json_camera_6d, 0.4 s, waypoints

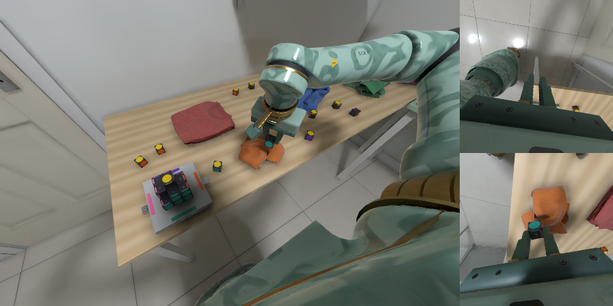R 122 -46 444, 13 42 90, -86 -41 31, 26. L -387 186 196, 0 62 78, -43 -71 56, 12. Base. Head -30 52. Camera 452, 0 -61 -79
{"right": {"position": [0.122, -0.046, 0.444], "rotation": [-0.499, 0.812, -0.303, -0.857, -0.410, 0.314], "gripper": 0.026}, "left": {"position": [-0.387, 0.186, 0.196], "rotation": [-0.904, 0.336, -0.265, -0.428, -0.708, 0.562], "gripper": 0.012}, "base": [0.000, 0.000, 0.000], "head": [-0.522, 0.909]}

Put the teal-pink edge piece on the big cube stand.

{"right": {"position": [-0.022, 0.011, 0.385], "rotation": [-0.053, 0.915, -0.399, -0.998, -0.042, 0.035], "gripper": 0.000}, "left": {"position": [-0.388, 0.186, 0.197], "rotation": [-0.904, 0.337, -0.264, -0.428, -0.708, 0.562], "gripper": 0.012}, "base": [0.000, 0.000, 0.000], "head": [-0.522, 0.909]}
